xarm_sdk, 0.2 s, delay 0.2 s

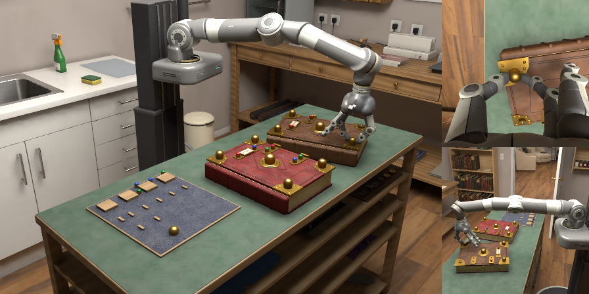R 818 -10 961, -3 0 -100, -100 8 3, 20, tips 0 -23 175, 30 103 174, 0 20 177, -30 102 174. Base. Camera 1200 -1557 1616, -48 77 -42, 85 53 0
arm.set_servo_cartesian([818.1, -10.4, 961.2, 178.1, -0.1, -94.6])
arm.set_gripper_position(112)
arm.move_thumb(0.0, -23.4, 175.3)
arm.move_index(30.3, 102.5, 173.6)
arm.move_middle(0.0, 19.9, 176.7)
arm.move_ring(-30.3, 102.4, 173.7)
base.move(0.0, 0.0, 0.0)

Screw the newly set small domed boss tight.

arm.set_servo_cartesian([817.3, -10.4, 962.1, 178.1, -0.1, -108.6])
arm.set_gripper_position(24)
arm.move_thumb(0.0, 9.4, 158.9)
arm.move_index(30.3, 108.0, 170.0)
arm.move_middle(0.0, -24.0, 151.1)
arm.move_ring(-30.3, 107.9, 170.1)
